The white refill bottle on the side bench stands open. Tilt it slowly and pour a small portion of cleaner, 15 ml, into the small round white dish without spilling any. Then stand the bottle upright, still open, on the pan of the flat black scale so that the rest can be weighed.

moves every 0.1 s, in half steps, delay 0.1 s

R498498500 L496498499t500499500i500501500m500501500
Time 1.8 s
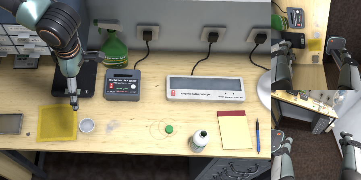C563 R484694142532550581590458491126t500425646i512574647m488574647e390652117 L461680348500600500497500400126t500575645i512426647m488426647e389595369

L500500500500500498500t500497501i500503501m500503501e496506499
L508502502499498494500t500489504i500508503m500508503e490526500
L521506499499496485500t500497501i500502501m500502501e486542499
L536508494499496477500t500487504i500510503m500510503e480568496
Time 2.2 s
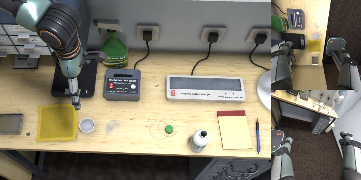C563 R484694142532550581590458491126t500425646i512574647m488574647e390653117 L463680348503600499498500400122t500569648i512430648m488430648e388597370

L550516487501494469500t500502497i500500498m500500498
L565520478500492465500t500501497i500500498m500500498
L574522472502490464500t500503497i500498498m500498498
L585524468503490462500t500498499i500502499m500502499
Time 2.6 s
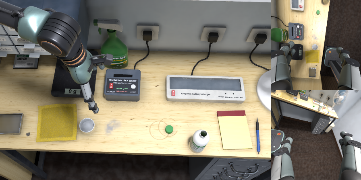C563 R484693142532550581590458491126t500425646i512574647m488574647e390652117 L474684345523597499503499400118t500568646i512433647m488433647e384616367

L591528467503488462500t500496500
L597528469505486460500t500496500i500504500m500504500
L600530467507486461500t500497500i500504500m500504500
L602530466509484461500i500504500m500504500
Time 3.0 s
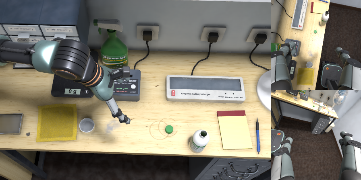C563 R484694142532550581590458491126t500425646i512574647m488574647e390652117 L494690339548588504511499401110t500564646i512436647m488436647e388645351

L604530464508484463500t500498500i500504500m500504500
L602528466508484463500t500498500i500504500m500504500
L603530464510484463500t500498500i500504500m500504500
L601530463510484465500t500497500i500504500m500504500
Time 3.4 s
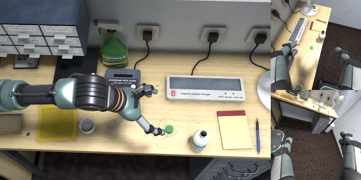C563 R484694142532550581590458491126t500425646i512574647m488574647e390652117 L516696331567573515522500402103t500561646i512441647m488441647e397663328

L592526465509488469500i500504500m500504500
L580522471508490473500t500497500
L560516481507492479500t500497500
L538510488505494487500t500499500
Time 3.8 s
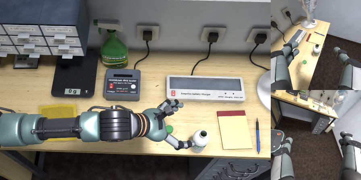C563 R485694141532550581590458491126t500425646i512574647m488574647e390652117 L535700324578557525530500405096t500558646i512445647m488445647e408667308

L520506494502498492500t500490500i500508500m500508500
L506502499t500499500i500501500m500501500
Lt500490500i500507500m500507500
Lt500503500i500497500m500497500
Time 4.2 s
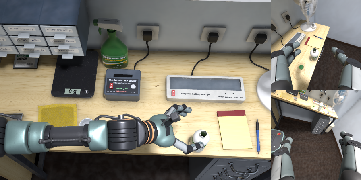C563 R484694141532550581590458491126t500425646i512574647m488574647e390652117 L539702323580553527532500405087t500553646i512449647m488449647e413666304

hold
hold
Lt500502499
L495496503
hold
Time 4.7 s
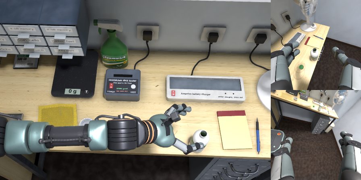C563 R484694141532550581590458491126t500425646i512574647m488574647e390652117 L539702323580553527531500405091t500555646i512447647m488447647e413666304

hold
hold
R498500502 L498500502
R498508502e503512503 L498510502e502508498
R498522502e503526503 L498524502e502524498
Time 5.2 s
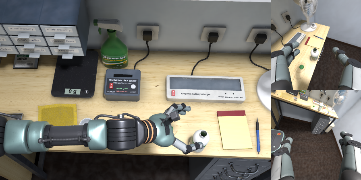C563 R484694141532550581590458491126t500425646i512574647m488574647e390652117 L539701323580553527531500405091t500555645i512447647m488447647e412666304

R498538502e503540503 L498538502e502538498
R498548502e505546505 L500548502e505542497
R498552502e505548505 L500552500e505542497
R498546502e503546503 L498548500e503544497
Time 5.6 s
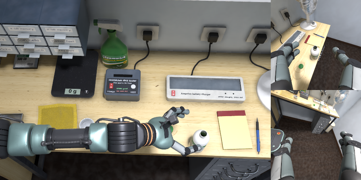C563 R484701141532550581590458491126t500425646i512574647m488574647e390659117 L539709323580553527531500405091t500555645i512447647m488447647e412673304

R498540502e504544501 L498540502e502542498
R498538502e502544500 L496538501e502542498
R498542502e503544503 L498542502e502542498
R498542502e503544503 L498542502e502542498
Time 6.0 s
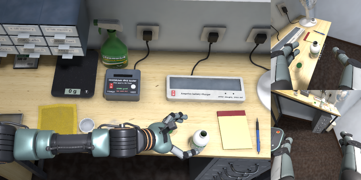C563 R484711141532550581590458491126t500425646i512574647m488574647e390668117 L539719323580553527531500405091t500555645i512447647m488447647e412682304

R498538502e504542501 L498538502e502542498
R498538502e502542500 L498538502e502542498
R498540500e504544501 L498542502e502542498
R498538500e502544500 L498538502e502542498
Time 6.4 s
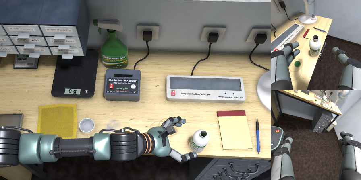C563 R484720142532550581590458491126t500425646i512574647m488574647e390677117 L539727323580553527531500405091t500555645i512447647m488447647e412691304

R498530502e501542496 L498530502e502544500
R498514502e499526496 L498514502e502528500
hold
hold
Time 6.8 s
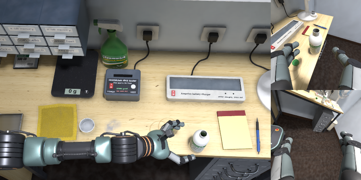C563 R484726142532550581590458491126t500425646i512574647m488574647e390685117 L539734323580553527532500405091t500555645i512447647m488447647e412699304

hold
hold
L506506501
L513514505
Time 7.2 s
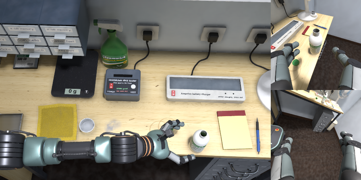C563 R484726141532550581590458491126t500425646i512574647m488574647e390685117 L539734323580553527532500405091t500555645i512447647m488447647e412699304

L526526510
L534538514
L542542516
L542542516
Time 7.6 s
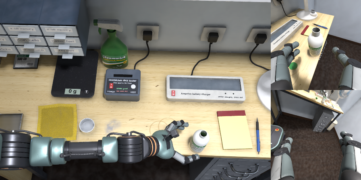C563 R484726141532550581590458491126t500425646i512574647m488574647e390685117 L544739325580553527532500405091t500555645i512447647m488447647e418696303

L536536514
L526530510t500494500i500503499m500503499
L517520508t500493500i500504499m500504499
L509510504i500504500m500504500
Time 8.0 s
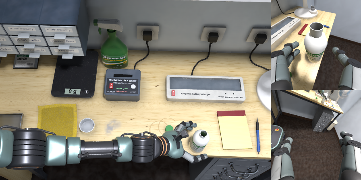C563 R484726141532550581590458491126t500425646i512574647m488574647e390685117 L552747327581553527531500405090t500554645i512447647m488447647e431687302

L502504502t500498500i500506500m500506500
L498500502i500506500m500506500
Lt500499500
Lt500498500i500505500m500505500
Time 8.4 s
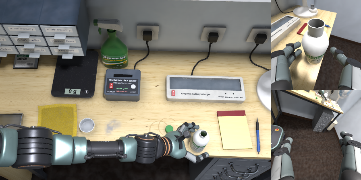C563 R484726141532550581590458491126t500425646i512574647m488574647e390685117 L554749328580553527531500405078t500549645i512453646m488453646e435683302

Lt500497500i500505500m500505500
Lt500497500i500505500m500505500
L496496501t500496500i500505500m500505500
Lt500496500i500505500m500505500
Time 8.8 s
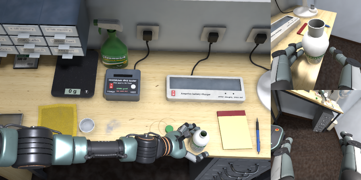C563 R484726141532550581590458491126t500425646i512574647m488574647e390685117 L554749328580553527531500405069t500546645i512459646m488459646e435683302

L496496501t500495500i500505500m500505500
Lt500495500i500505500m500505500
Lt500495500i500505500m500505500
Lt500495500i500505500m500505500
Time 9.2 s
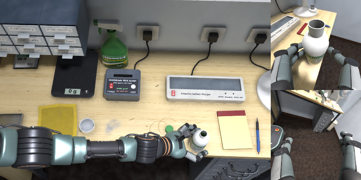C563 R484726141532550581590458491126t500425646i512574647m488574647e390685117 L554749328580553527531500405059t500540645i512465646m488464646e435683302

Lt500495500i500505500m500505500
Lt500495500i500505500m500505500
Lt500495500i500505500m500505500
Lt500499500i500501500m500501500
Lt500494499i500504499m500504499
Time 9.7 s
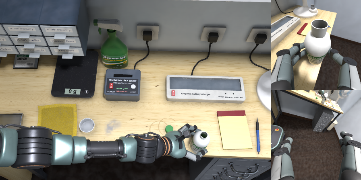C563 R484726141532550581590458491126t500425646i512574647m488574647e390685117 L554749328580553527531500405050t500536646i512470647m488469647e435683302

Lt500488497i500507498m500508498
Lt500486497i500509498m500510498
Li500509498
L496496501500500498500t500486497i500510498m500511498
L493494503499500496500
L490492506498502491500
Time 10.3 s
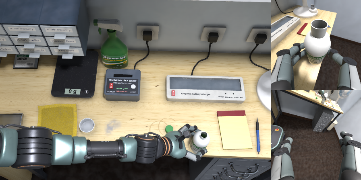C563 R484726141532550581590458491126t500425646i512574647m488574647e390685117 L554749328581553527532500405047t500534645i512471646m488470646e435683302

L484486509495506485500
L477480511493508478500
L470476514489510469500
L463474516488510464500
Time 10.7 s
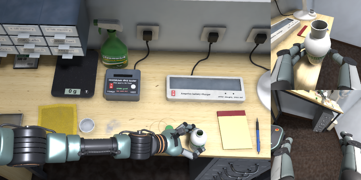C563 R484726141532550581590458491126t500425646i512574647m488574647e390685117 L551747329586546522528494404047t500534645i512471646m488470646e428689305

L455478517486510464500
L451484516483510465500
L445490514481506467500
L442492513480498469500
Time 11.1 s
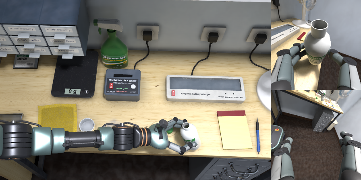C563 R484726141532550581590458491126t500425646i512574647m488574647e390685117 L543743332596525512518478404047t500534645i512471646m488470646e416695310

L438496511478490470500
L441496509477484474500
L441500507476478480500
L441500505475474482500
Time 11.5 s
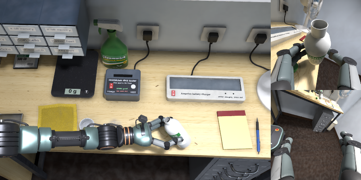C563 R484726142532550581590458491126t500425646i512574647m488574647e390685117 L532742334599508515517461410047t500534645i512471646m488470646e405700312

L441502505475472484500
L443502506474472486500
L445502506476470490500
L447502507475470492500
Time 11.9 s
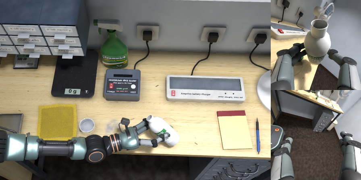C563 R484726142532550581590458491126t500425646i512574647m488574647e390685117 L520742336595502532527444422047t500534645i512471646m488470646e395704308

L447502507475468492500
L449502507475468492500
L451502507475468494500
L453502508474470496500
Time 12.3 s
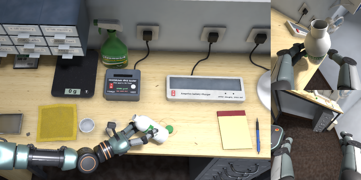C563 R484726141532550581590458491126t500425646i512574647m488574647e390685117 L510743338586505551539430440047t500534645i512471646m488470646e388706303

L453502508474470496500
L454502506474470496500
L454502506474470496500
L453500508472470498500
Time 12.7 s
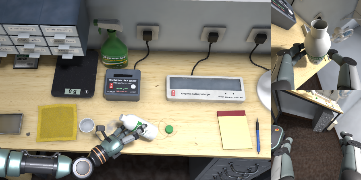C563 R484726141532550581590458491126t500425646i512574647m488574647e390685117 L500744340573514567548421463047t500534645i512471646m488470646e383707299

L455500508474470498500
L455500508474472498500
L455500508472470498500
L455500508472470498500
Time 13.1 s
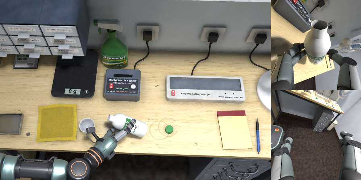C563 R484726141532550581590458491126t500425646i512574647m488574647e390685117 L491745341559527576552415489047t500534645i512471646m488469646e380707297

L457500509474472498500
L459500509474472498500
L461498510474472498500
L463498510476474499500
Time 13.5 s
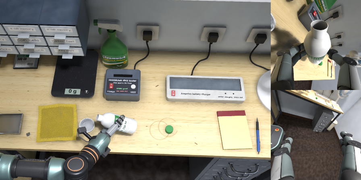C563 R484726141532550581590458491126t500425646i512574647m488574647e390685117 L482746343543542580551416516047t500534645i512471646m488469646e378707298

L468498507480478499500
L472498504484482498500
L481498502488488499500
L489498504
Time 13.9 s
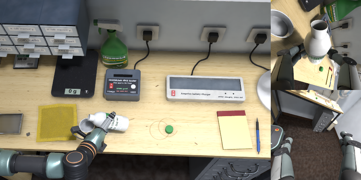C563 R484726141532550581590458491126t500425646i512574647m488574647e390685117 L475747344530554579546419537047t500534645i512471646m488469646e378707300

L495498503498498500500
hold
hold
hold
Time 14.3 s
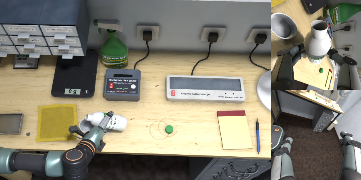C563 R484726141532550581590458491126t500425646i512574647m488574647e390685117 L474747345528556578545421541047t500534645i512471646m488469646e378707301

hold
hold
L500498500
hold
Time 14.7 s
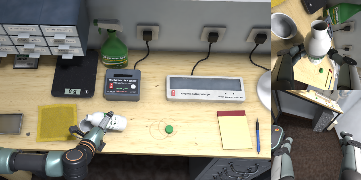C563 R484726141532550581590458491126t500425646i512574647m488574647e390685117 L474747345528556578545421541047t500534645i512471646m488469646e378707301

hold
L498500500498500498500
L500506502500500492500
L501512504499500485500
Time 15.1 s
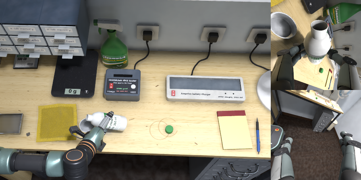C563 R484726141532550581590458491126t500425646i512574647m488574647e390685117 L474747344528556578545421541047t500534645i512471646m488469646e378707301

L501514504500500482500
L500514502500500482500
L498514502500500482500
L500512502500500484500
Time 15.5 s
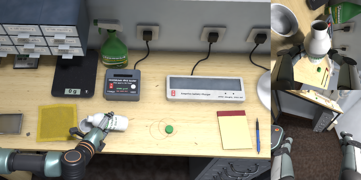C563 R484726141532550581590458491126t500425646i512574647m488574647e390685117 L475750345534553578536416541047t500534645i512471646m488469646e376707301

L500510502501500486500
L500510502501500486500
L500510502499500485500
L500506502499500485500
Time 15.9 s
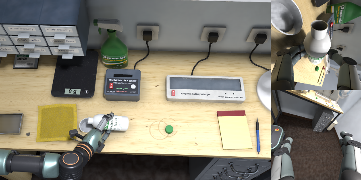C563 R484726141532550581590458491126t500425646i512574647m488574647e390685117 L475752345540548578527413541047t500534645i512471646m488469646e374707301

L498502502501500488500
L498500500500500490500
L500498500500500490500
L500498500500500492500
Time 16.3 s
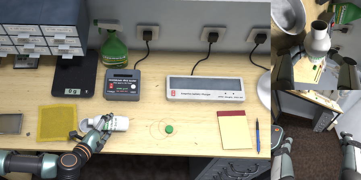C563 R484726141532550581590458491126t500425646i512574647m488574647e390685117 L475754345544545578519411541047t500534645i512471646m488469646e373706301

L498498502
L498498502500500498500
hold
hold
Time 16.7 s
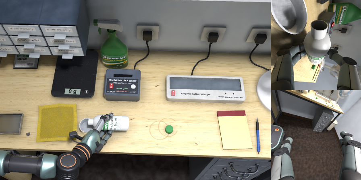C563 R484726141532550581590458491126t500425646i512574647m488574647e390685117 L475754345545543578516410541047t500534645i512471646m488469646e372706301

hold
hold
hold
hold
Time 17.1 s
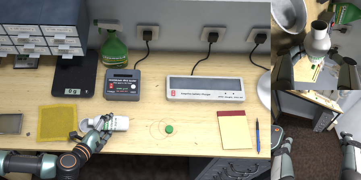C563 R484726141532550581590458491126t500425646i512574647m488574647e390685117 L475754345545543578515410541047t500534645i512471646m488469646e372706301

hold
hold
L498496500499500494500
L498494500500500490500
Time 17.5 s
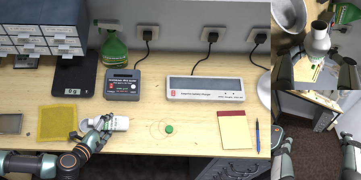C563 R484726141532550581590458491126t500425646i512574647m488574647e390685117 L475754345545543578515410541047t500534645i512471646m488469646e372706301

L498494502500500490500
L498496502500500490500
L498496502500500492500
L498496500500500492500
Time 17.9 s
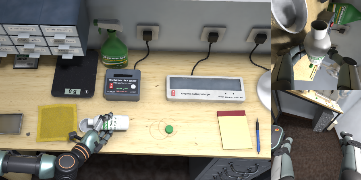C563 R484726141532550581590458491126t500425646i512574647m488574647e390685117 L475753345548540578509409541047t500534645i512471646m488469646e371706301

hold
L498498500501500494500
hold
L498498502
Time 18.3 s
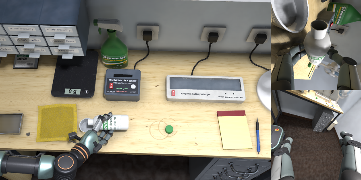C563 R484726141532550581590458491126t500425646i512574647m488574647e390685117 L476752345550538578505409540047t500534645i512471646m488469646e371706301

hold
hold
hold
hold
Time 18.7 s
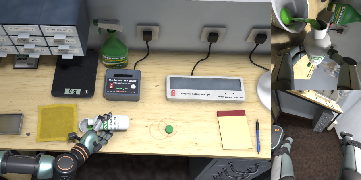C563 R484726141532550581590458491126t500425646i512574647m488574647e390685117 L475752345550537578505409540047t500534645i512471646m488469646e371706301

hold
hold
hold
hold
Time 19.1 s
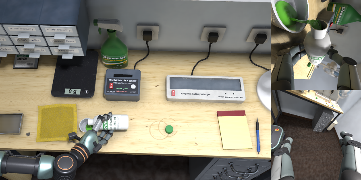C563 R484726141532550581590458491126t500425646i512574647m488574647e390685117 L475752345550537578505409540047t500534645i512471646m488469646e371706301

hold
hold
hold
hold
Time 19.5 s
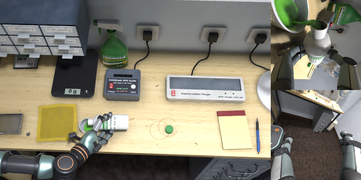C563 R484726141532550581590458491126t500425646i512574647m488574647e390685117 L475752345550537578505409540047t500534645i512471646m488469646e371706301

hold
hold
hold
hold
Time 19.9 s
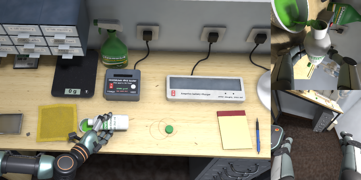C563 R484726141532550581590458491126t500425646i512574647m488574647e390685117 L475752345550537578505409540047t500534645i512471646m488469646e371706301

hold
hold
hold
L498498500500500502500
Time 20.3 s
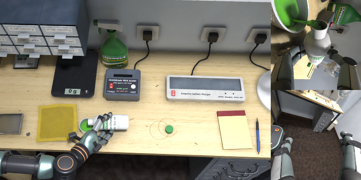C563 R484726141532550581590458491126t500425646i512574647m488574647e390685117 L475752345550537578505409540047t500534645i512471646m488469646e371706301

L498500500499500506500
L498502500498500518500
L498504502500500529500
L498496502500500535500
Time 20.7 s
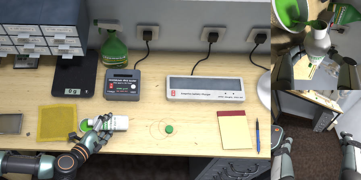C563 R484726141532550581590458491126t500425646i512574647m488574647e390685117 L475753345548540578510409541047t500534645i512471646m488469646e371706301

L498486502498500534500
L496476501498500534500
L494476501499500533500
L492478500500500529500
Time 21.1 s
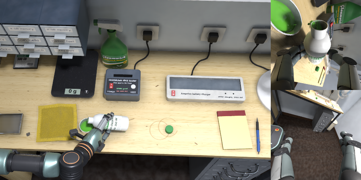C563 R484726141532550581590458491126t500425646i512574647m488574647e390685117 L475751345537551578532414541047t500534645i512471646m488469646e375707301

L494482501499500520500
L496488501499500512500
hold
hold
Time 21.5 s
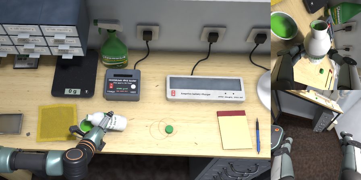C563 R484726141532550581590458491126t500425646i512574647m488574647e390685117 L474748345528556578545421541047t500534645i512471646m488469646e378707302

hold
hold
hold
hold
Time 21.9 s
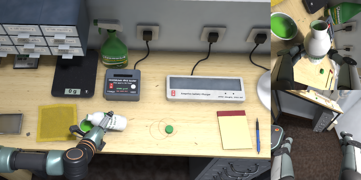C563 R484726141532550581590458491126t500425646i512574647m488574647e390685117 L474748345528557578545421541047t500534645i512471646m488469646e378706302

hold
hold
hold
L498496502501500504500
